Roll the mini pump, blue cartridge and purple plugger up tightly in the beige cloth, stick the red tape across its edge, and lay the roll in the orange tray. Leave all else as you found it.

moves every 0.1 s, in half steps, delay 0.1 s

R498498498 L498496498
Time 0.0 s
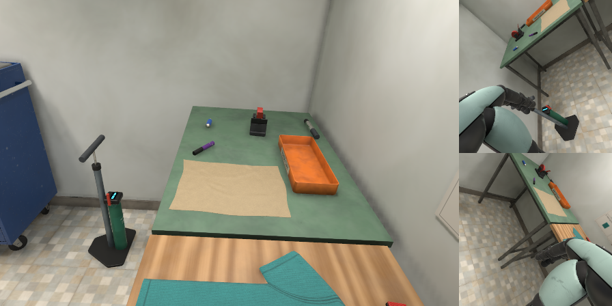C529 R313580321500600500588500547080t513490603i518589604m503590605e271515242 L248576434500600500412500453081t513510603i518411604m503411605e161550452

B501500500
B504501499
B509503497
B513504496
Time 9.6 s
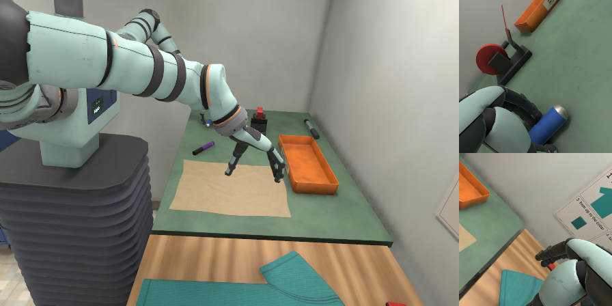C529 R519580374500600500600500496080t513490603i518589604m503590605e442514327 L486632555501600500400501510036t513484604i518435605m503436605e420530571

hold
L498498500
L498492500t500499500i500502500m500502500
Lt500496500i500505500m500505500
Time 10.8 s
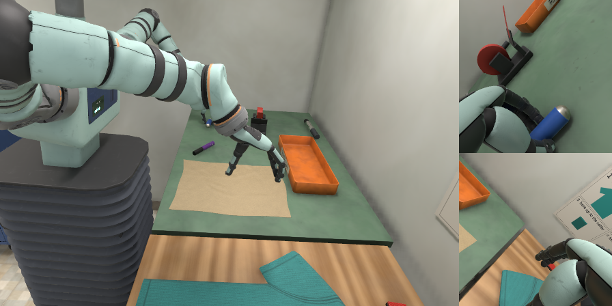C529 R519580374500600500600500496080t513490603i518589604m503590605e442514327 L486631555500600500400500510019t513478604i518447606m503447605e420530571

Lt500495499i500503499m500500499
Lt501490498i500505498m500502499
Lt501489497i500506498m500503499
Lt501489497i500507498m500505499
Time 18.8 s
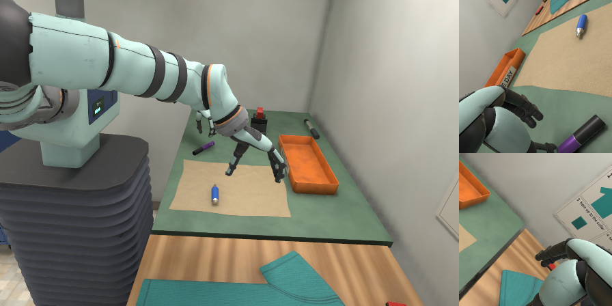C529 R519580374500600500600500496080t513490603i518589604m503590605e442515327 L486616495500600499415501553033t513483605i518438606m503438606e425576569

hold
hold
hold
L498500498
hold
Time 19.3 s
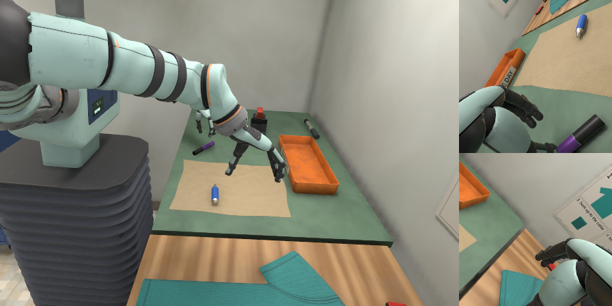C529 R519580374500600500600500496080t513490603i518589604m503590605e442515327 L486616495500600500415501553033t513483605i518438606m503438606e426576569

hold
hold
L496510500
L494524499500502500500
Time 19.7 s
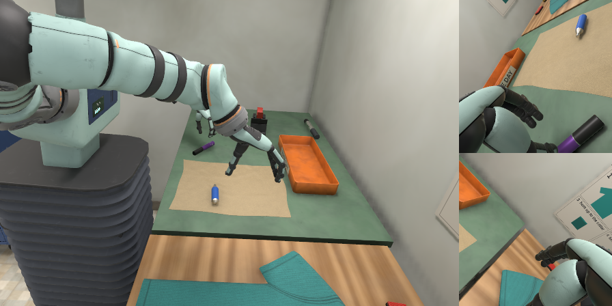C529 R519580374500600500600500496080t513490603i518589604m503590605e442515327 L486617495500600500415501553033t513483605i518438606m503438606e426576569

L494534499502504500500
L494538499502504500500
L496536500
L496532500500502500500
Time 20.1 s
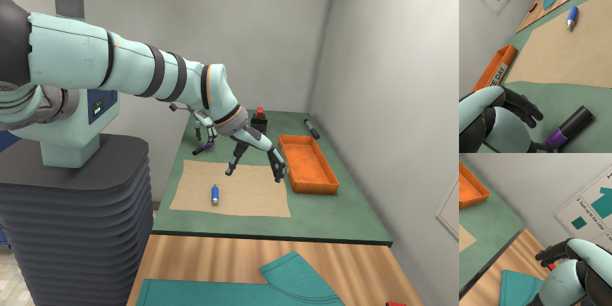C529 R519580374500600500600500496080t513490603i518589604m503590605e442515327 L485626495500600500416500555033t513483605i518438606m503438606e422582567

L498528500
L498522500
L498512500
hold
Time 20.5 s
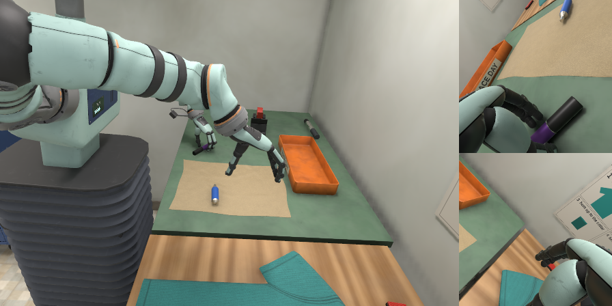C529 R519580374500600500600500496080t513490603i518589604m503590605e442515327 L485631495500600500417500555033t513483605i518438606m503438606e421585566

hold
Lt500496500i500505500m500504500
Lt500494500i500507500m500506500
Lt500494500i500507500m500506500
Lt500495500i500507500m500506500
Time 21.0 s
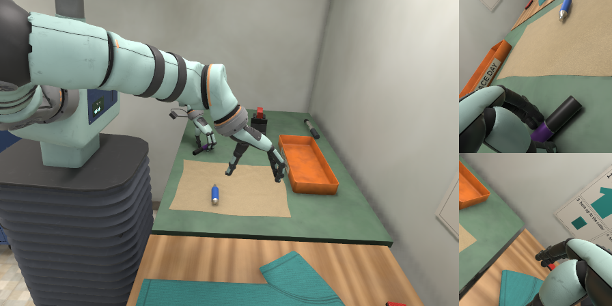C529 R519580374500600500600500496080t513490603i518589604m503590605e442515327 L485631495500600500417500555026t513481605i518442606m503441606e421586566

Lt500495500i500507500m500506500
Lt500496500i500507500m500506500
Lt499500500i500502499m500507499
Lt500497499i500504499m500502499
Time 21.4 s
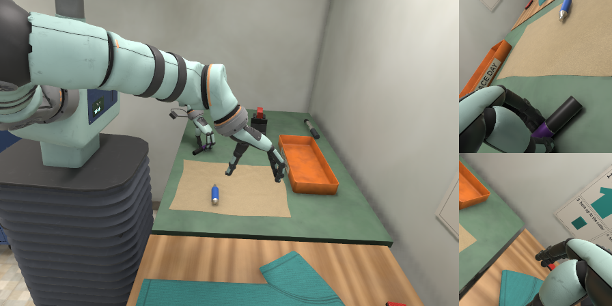C529 R519580374500600500600500496080t513490603i518589604m503590605e442515327 L485631495500600500417500555015t513476605i518449606m503448606e421586566

Lt500491498i499506498
Lt501486496i499508497m501502498
hold
Lm500504498
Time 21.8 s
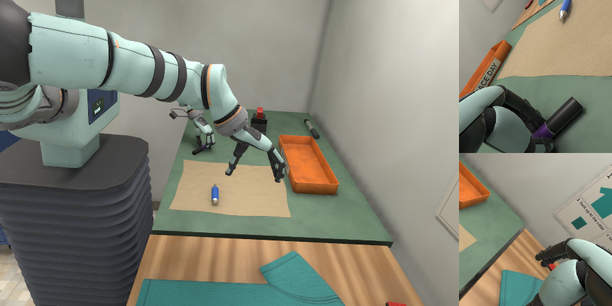C529 R519580374500600500600500496080t513490603i518589604m503590605e442515327 L485631495500600500417500555013t513476605i518450606m503449606e421586566

hold
hold
hold
hold
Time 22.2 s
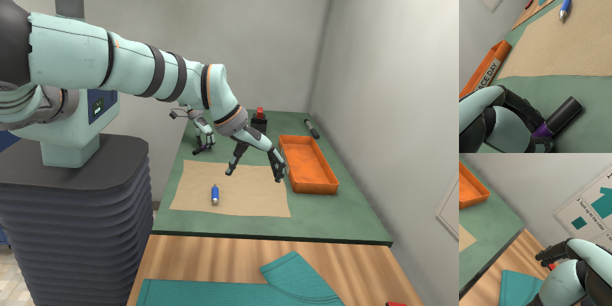C529 R519580374500600500600500496080t513490603i518589604m503590605e442515327 L485631495500600500417500555013t513475604i518450606m503449605e421586566

L500496498
hold
hold
hold
L498478500
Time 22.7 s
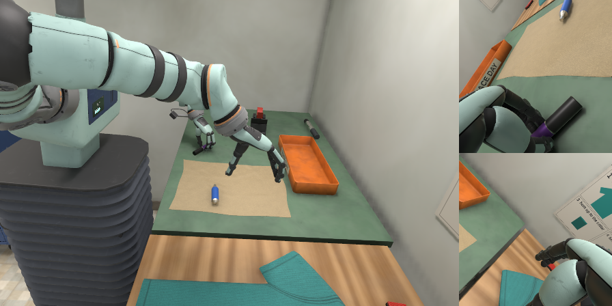C529 R519580374500600500600500496080t513490603i518589604m503590605e442515327 L485631494500600500417500555013t513475604i518450606m503449605e421586566

L498458500
L503448490500496498500
L507446477500490500500
L511462455500480502500
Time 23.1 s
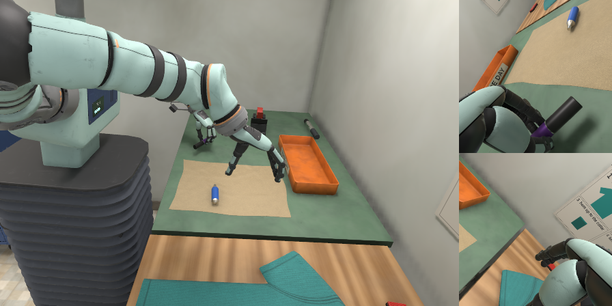C529 R519580374500600500600500496080t513490603i518589604m503590605e442515327 L486623493500600500415500553013t513475604i518450606m503449605e424582567

L518484436500470500500e575566442
L523494426500466500500e579576423
L525496422500466500500e583566411
L523498422500466498500e578558400
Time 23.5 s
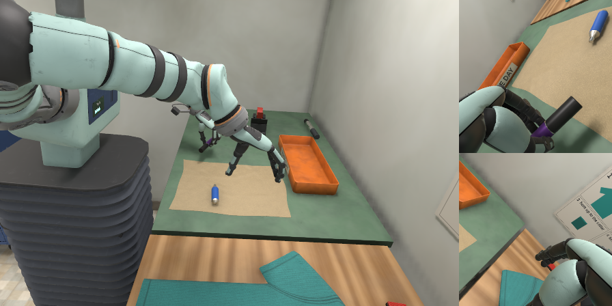C529 R519580374500600500600500496080t513490603i518589604m503590605e442515327 L491620479499600500406499533013t513475604i518450606m503449605e439593556

L521500424500466498500
L521498426500466500500
L520500430500468500500
L517506438500474498500
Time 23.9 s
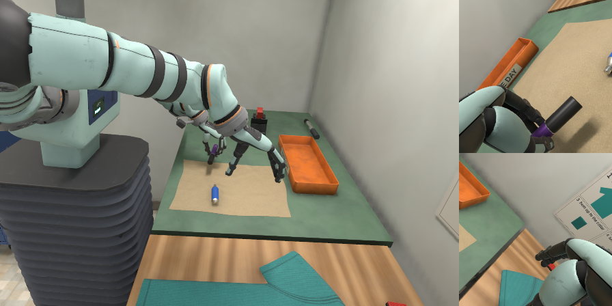C529 R519580374500600500600500496080t513490603i518589604m503590605e442515327 L496620462499600500400499507013t513475604i518450606m503449605e455605533

L514514445500480498500
L511528459
L509538473
L503536488
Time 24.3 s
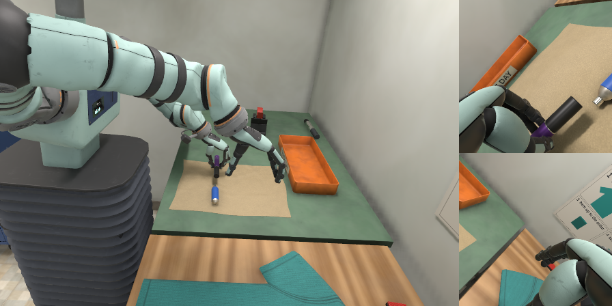C529 R519580374500600500600500496080t513490603i518589604m503590605e442515327 L500625450500600501400500495013t513475604i518450606m503449605e458609517

L500528500t501491498i500506498m500502499
L498516504t500497500i500502500m500501500
Lt500501500i500499500m500499500
Lt500501500i500499500m500499500
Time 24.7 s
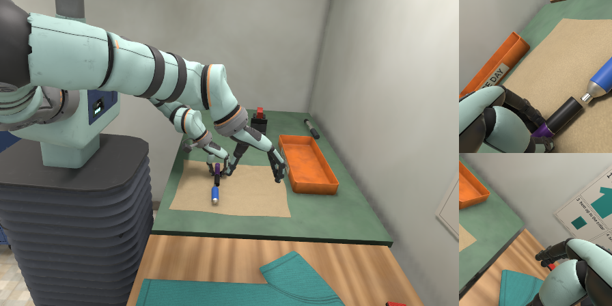C529 R519580374500600500600500496080t513490603i518589604m503590605e442515326 L500631449500600500400500496014t513476605i518449606m503448606e458609517

Lt500502500i500498500m500498500
Lt500502500i500498500m500497500
Lt500504500i500494500m500495500
Lt500502500
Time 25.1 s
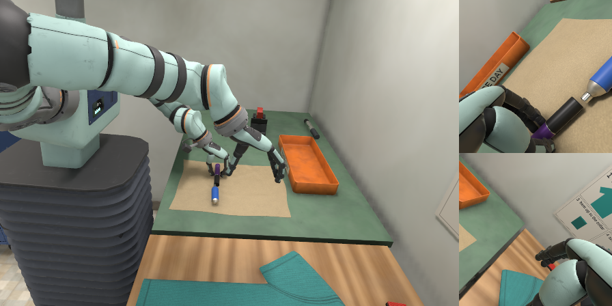C529 R519580374500600500600500496080t513490603i518589604m503590605e442515326 L500631449500600500400500496019t512478605i518447606m503446606e458609518

hold
Lt500499500
hold
Lm501500500
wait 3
L498480502e507494495
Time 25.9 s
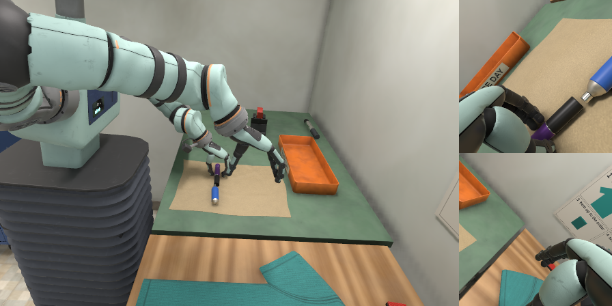C529 R519580374500600500600500496080t513490603i518589604m503590605e442515327 L500631449500600500400500496024t513479605i518442606m504442606e458609518

L500460502e509494489
L511444509e513492489
L526436521500500498500t500501500i500499500m500499500e520484498
L546446538500500496500t500507500i500493500m500493500
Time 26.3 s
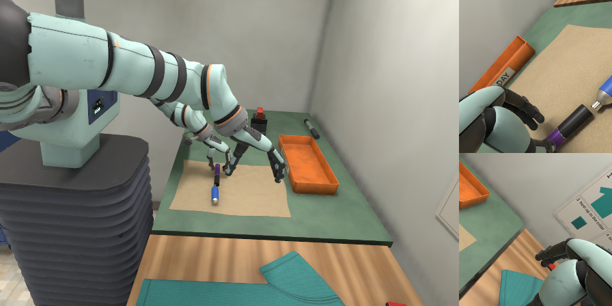C529 R519580374500600500600500496080t513490603i518589604m503590605e442515327 L502622451500600500400500496024t512479605i518442606m504442606e461607516

L564462552501502494500m500493500
L572468557501502494500
L574468557501502494500i500498499
L572468557499502494500
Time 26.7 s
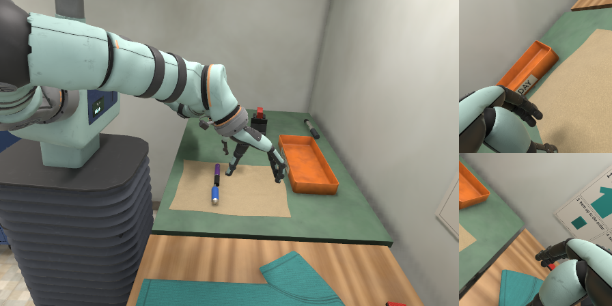C529 R519580374500600500600500496080t513490603i518589604m503590605e442515327 L515614460503600501400503497037t512485605i518436606m504436606e465600524

L570470556499502494500
L572470557501502494500
L572470557501502492500
L572470555499502492500
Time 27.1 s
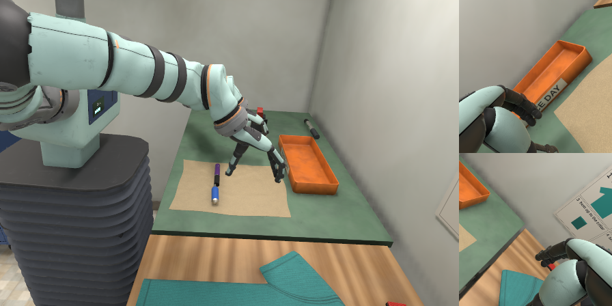C529 R519580374500600500600500496080t513490603i518589604m503590605e442515326 L532608473507600501400507498038t512486605i518435605m504435606e468592532

L572470555499502494500
L568470554501502494500
L562472552501502494500
L549478542501500494500
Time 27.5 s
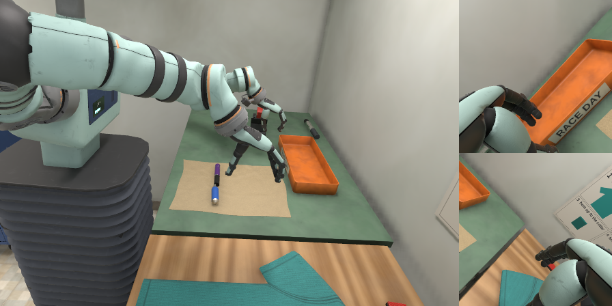C529 R519580374500600500600500496080t513490603i518589604m503590605e442515326 L548602485511599500401511500038t512486605i518435605m504435606e470585535

L533486526
L515492512
L502494502498500498500
hold
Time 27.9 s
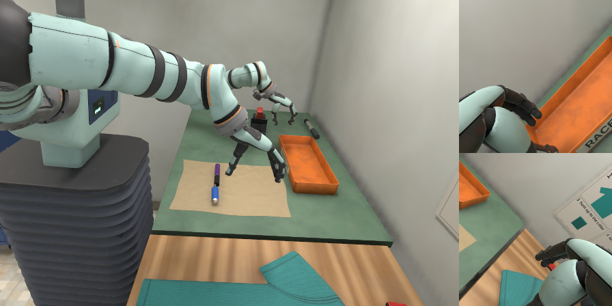C529 R519580374500600500600500496080t513490603i518589604m503590605e442515326 L557599491513599500401513500038t512486605i518435605m504435606e472582535

hold
hold
hold
Le503480510
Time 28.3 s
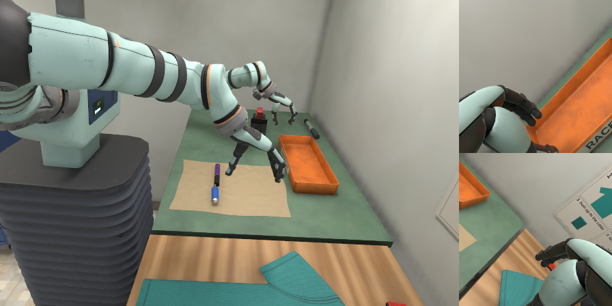C529 R519580374500600500600500496080t513490603i518589604m503590605e442515326 L557599491514599500401514500038t512486605i518435605m504435606e472582536

Le507450527
L498496500e508430531
L498496500500500500500e509424527
Le508424521
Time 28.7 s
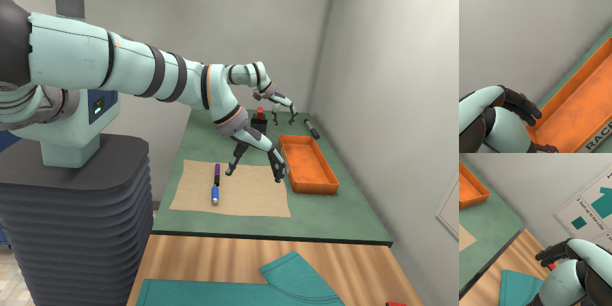C529 R519580374500600500600500496080t513490603i518589604m503590605e442515326 L557599491514599500401514500038t512486605i518435605m504435606e473573541

Le509428513
Le507430507
Le508432499
L496496500e507432495
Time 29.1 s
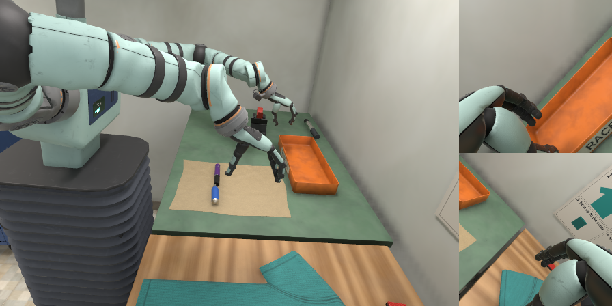C529 R519580374500600500600500496080t513490603i518589604m503590605e442515326 L557599491514599500401514500038t512486605i518435605m504435606e474556544

L496496502e507444491
hold
hold
hold
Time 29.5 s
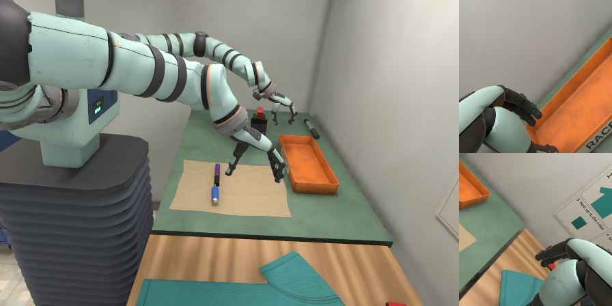C529 R519580374500600500600500496080t513490603i518589604m503590605e442514327 L557599491514599500401514500038t512486605i518435605m504435606e475545544

hold
L496498502
L495498505 B501500498
L493496509500498500500 B501500496
L492496513 B501500494
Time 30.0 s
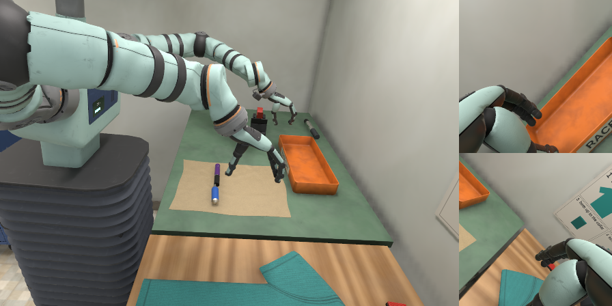C529 R519580373500600500600500496080t513490603i518589604m503590605e442514326 L557599492514599500401514500038t512486605i518435605m504435606e475545544

L490496519500498500500 B501500492
L487496523500496500500 B501499491
L485496526500494500500 B502499489
L485496528500494500500 B502500487
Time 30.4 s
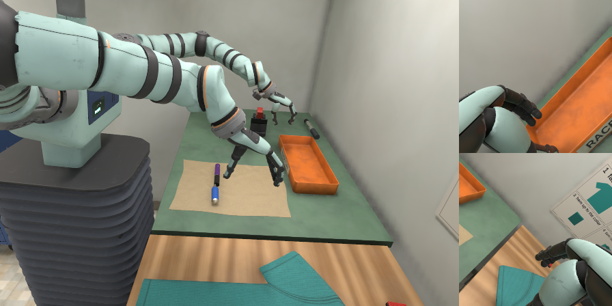C529 R518580370500600500600500493080t513490603i518589604m503590605e440514325 L556599492514599500401514500038t512486605i518435605m504435606e476544545

L484498532500494500500 B502500486
L482498536500494500500 B502499485
L479498540500494500500 B503499483
L477496542502494500500 B503499482
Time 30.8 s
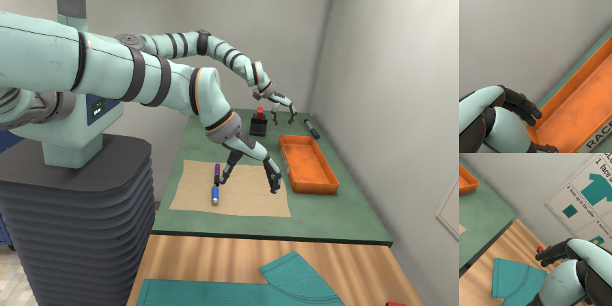C529 R515580365500600500599500489080t513490603i518589604m503590605e436515323 L557599492514599500401514500038t512486605i518435605m504435606e477544546

L477496544502492500500 B503499481
L477498546500492500500 B503499480
L476498550500492500500 B504499479
L474496551500490500500 B504499478
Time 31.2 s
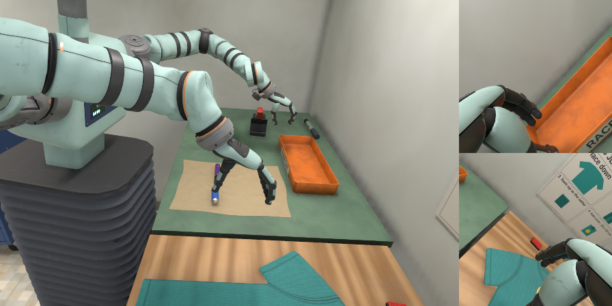C529 R512580357500600500598500483080t513490603i518589604m503590605e430515320 L556599492514599500401514501038t512486605i518435605m504435606e478542547

L474496551500490502500 B503499477
L474496553500490502500 B503499477
L472496553500490500500 B504499477
L472498553500492500500 B504499477
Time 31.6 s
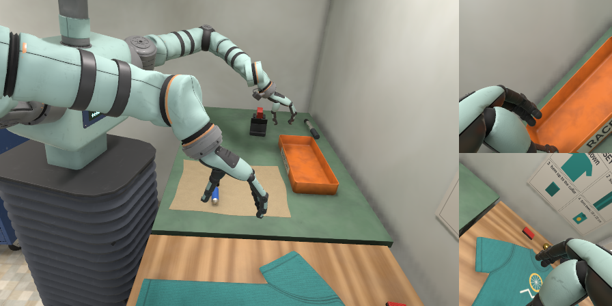C529 R507580348500600500597500476080t513490603i518589604m503590605e423515318 L556599492514599500401514500038t512486605i518435605m504435606e480539547

L473498555500492500500 B504499476
L473496555502490500500 B504499476
L472498553502490502500 B504499477
L472498551500490502500 B503499477
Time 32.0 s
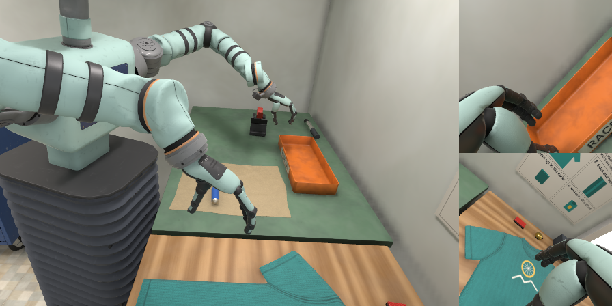C529 R502580340500600500595500469080t513490603i518589604m503590605e416515315 L557599492514599500401514500038t512486605i518435605m504435606e481536547

L474496551500490500500 B503499478
L474496551500492500500 B504499478
L476496548500492500500 B504499479
L477498546500492500500 B503499480
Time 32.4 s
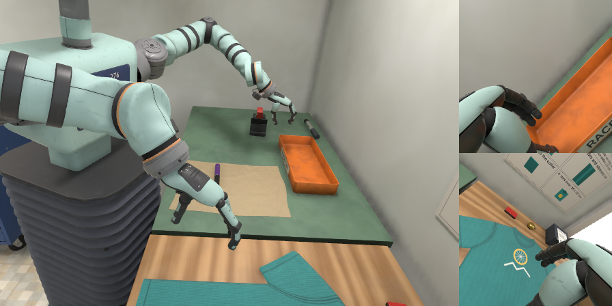C529 R496580332500600500592500462080t513490603i518589604m503590605e409515314 L556599492514599500401514500038t512486605i518435605m504435606e482532546

L479498544500492500500 B503499481
L477496542502492500500 B503499482
L479496540502494500500 B503499483
L482498536500494500500 B502499485
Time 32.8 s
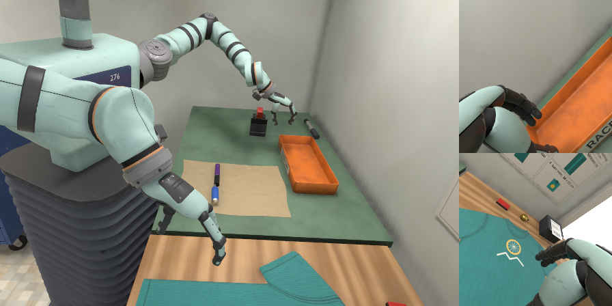C529 R491580326500600500590500457080t513490603i518589604m503590605e403515313 L557599492514599500401514500038t512486605i518435605m504435606e482529543

L484498532500494502500 B502499486
L485496528500494500500 B502500487
L487496523500496500500 B502500489
L488498521500496500500 B501500491
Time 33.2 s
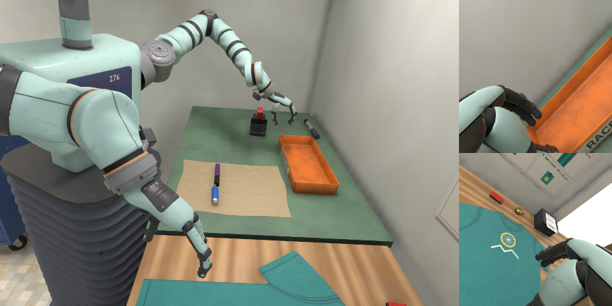C529 R487580321500600500588500453080t513490603i518589604m503590605e398515312 L557599491514599500401514500038t512486605i518435605m504435606e482526541

L490498517 B501500493
L492496513500498500500 B501499494
L495496509 B501499496
L496496504
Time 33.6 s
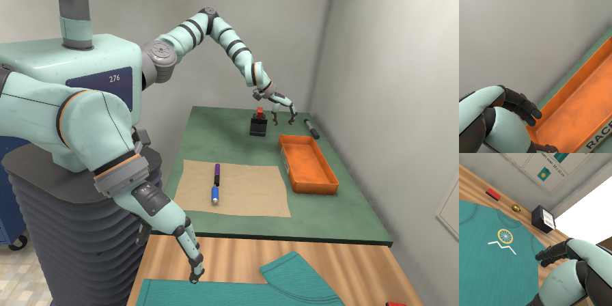C529 R485580319500600500587500451080t513490603i518589604m503590605e396515312 L557599491514599500401514500038t512486605i518435605m504435606e482524540

hold
hold
L508500515502500498500
L519506528506498497500
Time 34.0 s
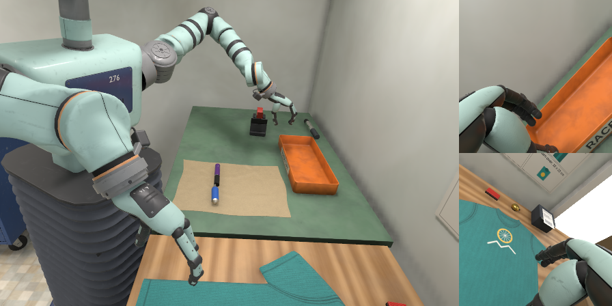C529 R485580319500600500587500451080t513490603i518589604m503590605e395515312 L557599492514599500401514501038t512486605i518435605m504435606e482524540

L533512544511496495500
L545514560515496494500
L552516569517498494500
L552518571517496492500
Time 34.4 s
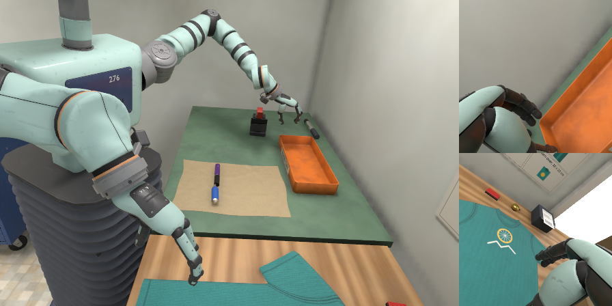C529 R485580319500600500587500451080t513490603i518589604m503590605e395515312 L566603503517598509402518500038t512486605i518435605m504435606e484525539

L552518572517496492500
L552518572519496492500
L552518572519496492500
L554518571517496492500
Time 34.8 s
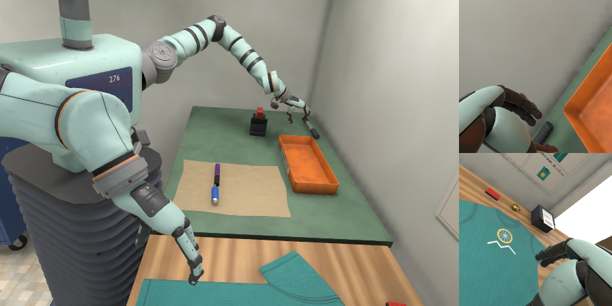C529 R485580319500600500587500451080t513490603i518589604m503590605e395515312 L578608520522595523403522500038t512486605i518435605m504435606e489529538

L554516571517496492500
L552516571517496492500
L552516571519496490500
L549516566517496492500
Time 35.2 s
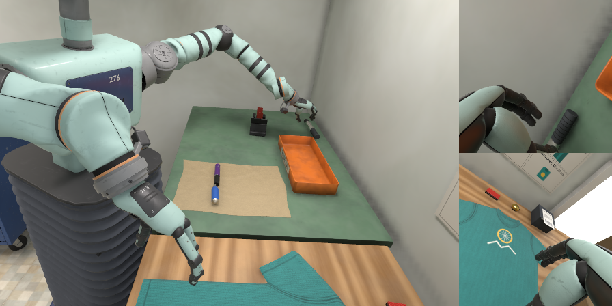C529 R485580319500600500587500451080t513490603i518589604m503590605e395515312 L591612536525590535404527500038t512486605i518435605m504435606e496537535

L537512549513496493500
L522506533509498495500e520522484
L510500517506500497500
hold
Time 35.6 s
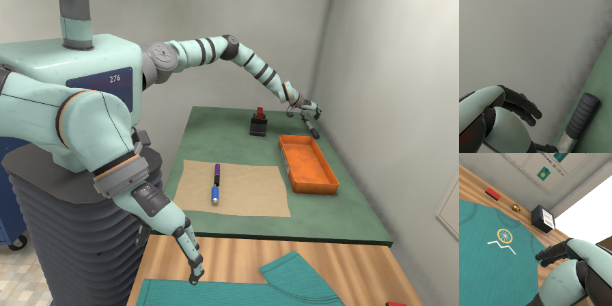C529 R485580319500600500587500451080t513490603i518589604m503590605e395515312 L599615546528586543405530501038t512486605i518435605m504435606e501544531

hold
hold
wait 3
L496494498
hold
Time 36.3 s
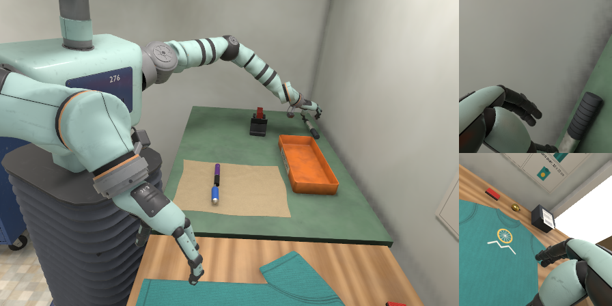C529 R485580319500600500587500451080t513490603i518589604m503590605e395515312 L599615546528585544405531501038t512486605i518435605m504435606e502545531

hold
hold
L505510509500496500500
L514524518500494500500
L518534522500494500500
